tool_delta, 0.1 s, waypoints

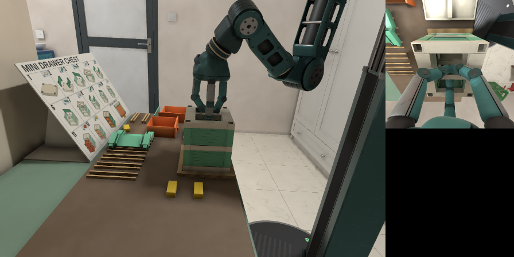R 50 192 578, -1 100 -3, 85 -1 -52, 6, tips 0 -6 151, 5 3 151, -19 11 151. Base. Camera 345, 2 38 93, 100 -5 0

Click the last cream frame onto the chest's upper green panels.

R501500501501501500515t500523484i472484475m530483480 B500500500
